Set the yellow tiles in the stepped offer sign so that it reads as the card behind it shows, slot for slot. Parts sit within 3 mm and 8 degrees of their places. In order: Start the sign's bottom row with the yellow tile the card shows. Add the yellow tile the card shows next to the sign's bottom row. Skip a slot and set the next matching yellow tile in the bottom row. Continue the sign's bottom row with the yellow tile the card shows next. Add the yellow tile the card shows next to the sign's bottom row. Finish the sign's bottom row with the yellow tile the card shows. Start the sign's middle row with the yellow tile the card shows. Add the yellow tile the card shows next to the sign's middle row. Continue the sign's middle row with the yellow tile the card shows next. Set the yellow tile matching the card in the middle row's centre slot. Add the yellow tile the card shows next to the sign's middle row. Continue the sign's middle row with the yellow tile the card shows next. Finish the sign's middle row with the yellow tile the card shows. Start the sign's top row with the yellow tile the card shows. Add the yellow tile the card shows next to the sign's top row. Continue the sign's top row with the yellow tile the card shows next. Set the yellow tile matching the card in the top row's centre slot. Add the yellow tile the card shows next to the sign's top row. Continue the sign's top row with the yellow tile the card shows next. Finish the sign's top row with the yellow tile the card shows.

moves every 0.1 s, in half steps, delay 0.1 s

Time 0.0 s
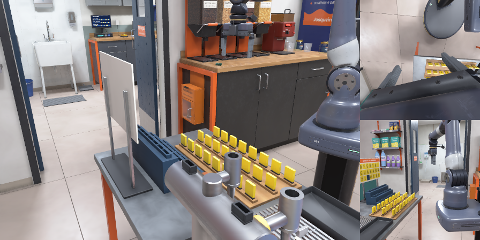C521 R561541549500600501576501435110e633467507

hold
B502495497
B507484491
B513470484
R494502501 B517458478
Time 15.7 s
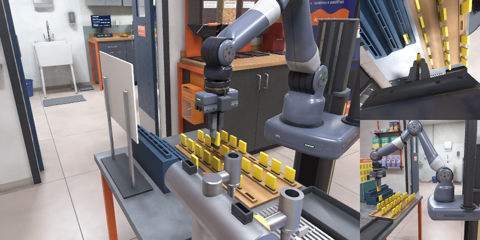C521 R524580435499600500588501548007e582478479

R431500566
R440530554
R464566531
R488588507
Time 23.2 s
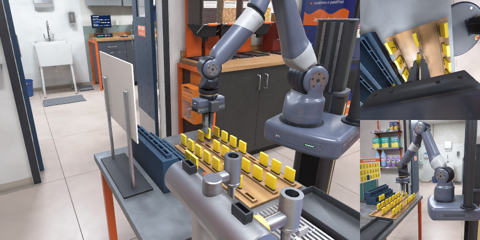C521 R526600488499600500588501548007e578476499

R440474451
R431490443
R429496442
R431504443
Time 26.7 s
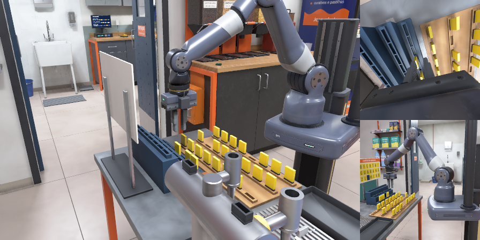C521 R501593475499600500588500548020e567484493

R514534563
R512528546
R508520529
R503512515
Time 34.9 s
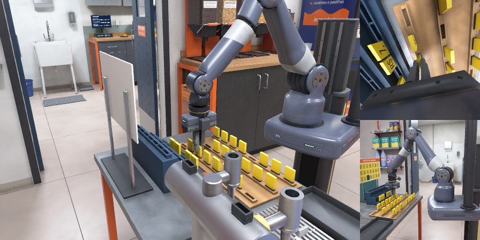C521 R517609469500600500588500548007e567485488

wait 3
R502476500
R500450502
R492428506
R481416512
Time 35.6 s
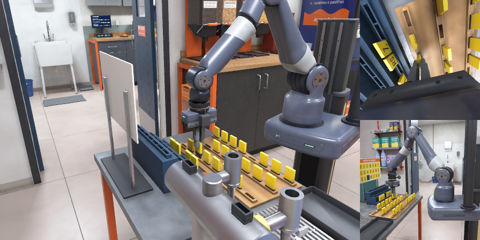C521 R517604469499600500588500548007e570483489

R460420521
R441432531
R427440538
R425452540
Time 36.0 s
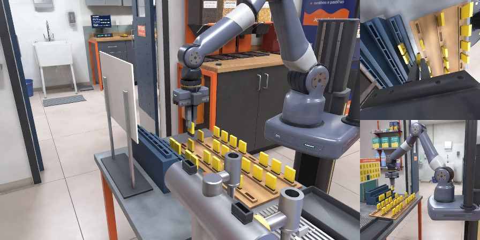C521 R508586473500600500588500548007e574479494

R425478538500500502500
R433510534
R459550517
R485580503
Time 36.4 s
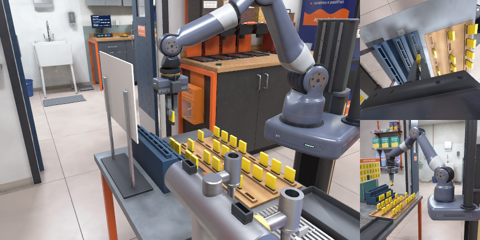C521 R492582482500600500588500548007e566484497

R499578496
R501560496
R503538497
R502520499
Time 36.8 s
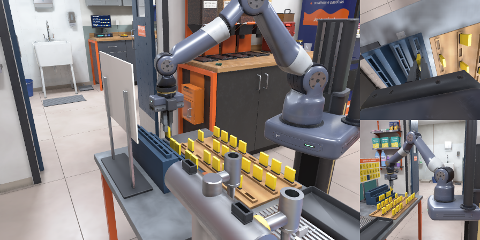C521 R490597482499600500588500548007e558490495

hold
hold
hold
hold
hold
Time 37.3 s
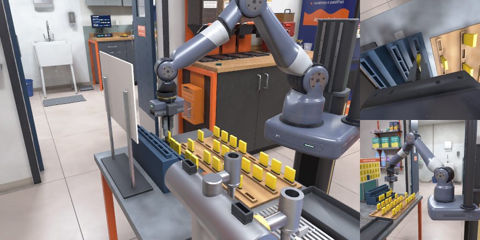C521 R490600481499600500588501548007e557491495

R502504500
R501508502
R501512502
R502512500
R502514500
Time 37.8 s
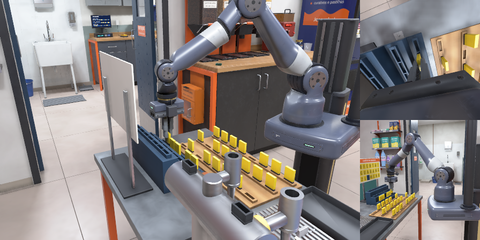C521 R490602481499600500588501548007e557492495

R502516500
R500510500
hold
hold
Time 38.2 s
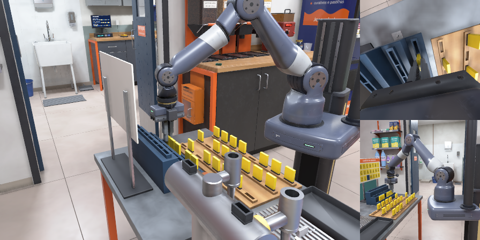C521 R490605481499600500588501548007e555494495

R502500500500500500513
hold
hold
hold
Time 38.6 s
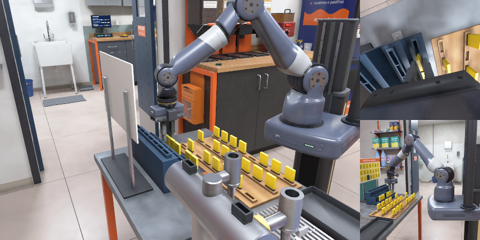C521 R490605481499600500588500548019e555494495

R501496502
R501478502
R502456500
R505438503
R516428510
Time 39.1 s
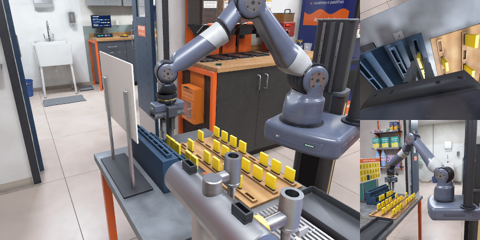C521 R490602482499600500588500548020e557492495

R541454526
R564488542
R573514546
R577526549
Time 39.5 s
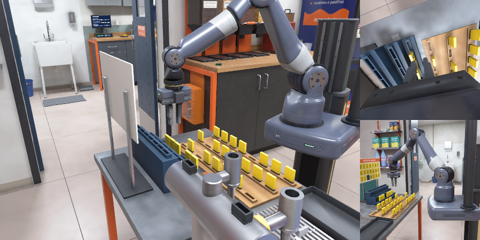C521 R498591487499600500588501548020e566483499

R573530546
R568530543
R557526536
R543522527
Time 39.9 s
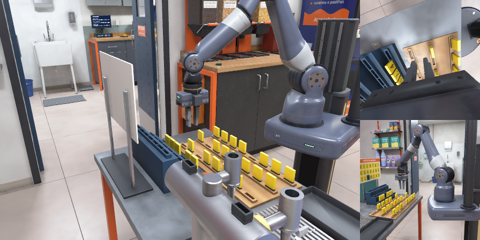C521 R514598496499600500588501548020e573478503

R525516516
R512510509
R503504503
R502502500
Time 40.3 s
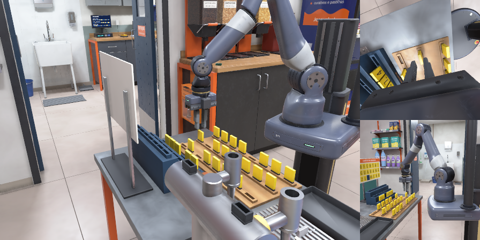C521 R520601501499600500587501548020e574477505

hold
hold
hold
R502516500
R502534500
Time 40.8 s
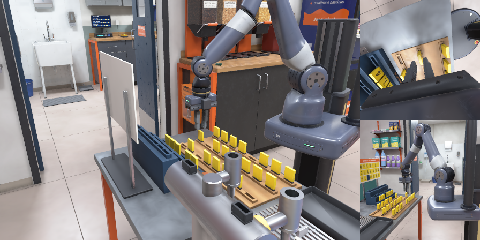C521 R521602501499600500587500548020e574478505

R502534500
R502522500
R502510500
hold
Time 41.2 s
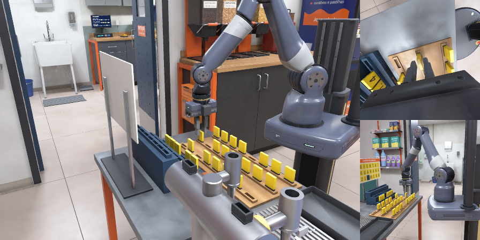C521 R521608501499600500587500548020e569480504

hold
hold
R500498500500500500480
hold
hold
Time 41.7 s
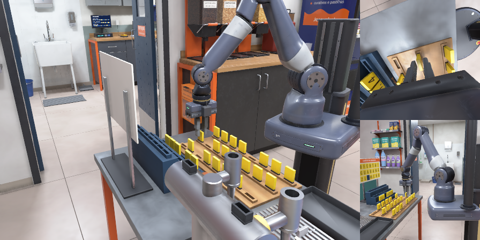C521 R521609501499600500587500548015e569481504

R501500502
hold
R502500500
hold
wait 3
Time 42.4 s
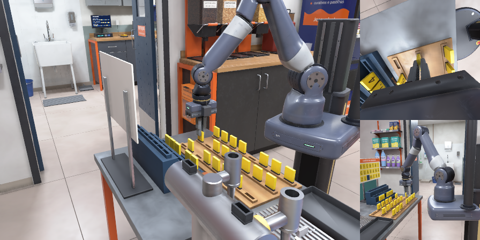C521 R521609501499600500587500548007e569481504

hold
R500502500
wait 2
R499478498
R491452496
R463438489
R436440483
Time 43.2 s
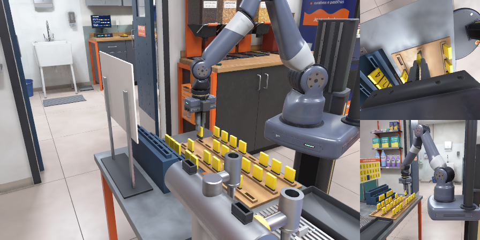C521 R519602500499600500588500548007e572479504

R417442477
R410444473
R406448472
R409458475
